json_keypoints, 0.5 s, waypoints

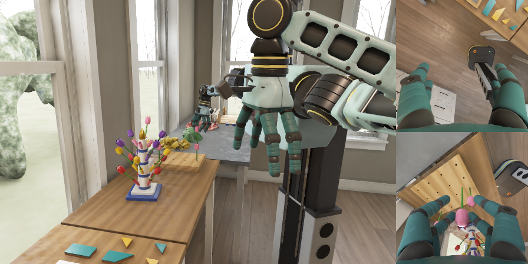R 75 -718 214, 21 11 -97, -50 87 -1, 40, tips 19 -28 131, 19 28 131, -19 19 131, -19 -18 132. L 295 331 447, 0 0 -100, 0 -100 0, 112, tips 19 66 131, 19 -66 131, -19 -66 131, -19 66 131. Base. Camera 537 721 604, -29 -92 -26, -95 30 1
{"right": {"points": [50.1, -730.6, 330.9, 90.0, -743.8, 214.5, 59.8, -691.6, 213.9], "thumb": [18.6, -28.3, 131.2], "index": [18.6, 28.2, 130.8], "middle": [-18.6, 18.6, 131.5], "ring": [-18.6, -18.5, 131.8]}, "left": {"points": [295.3, 330.5, 567.4, 295.2, 265.0, 447.2, 295.2, 396.7, 447.6], "thumb": [18.6, 66.1, 131.0], "index": [18.6, -66.1, 131.0], "middle": [-18.6, -66.1, 131.0], "ring": [-18.6, 66.1, 131.0]}, "base": [0.0, 0.0, 0.000]}

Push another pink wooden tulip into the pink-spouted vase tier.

{"right": {"points": [165.7, -701.2, 416.9, 201.0, -725.4, 300.8, 168.7, -674.1, 296.2], "thumb": [18.2, -28.0, 130.6], "index": [18.6, 28.5, 130.9], "middle": [-18.6, 4.0, 126.6], "ring": [-18.6, -4.7, 126.9]}, "left": {"points": [296.0, 330.5, 567.4, 295.9, 264.8, 447.3, 295.9, 396.5, 447.5]}, "base": [-0.1, -0.1, 0.000]}
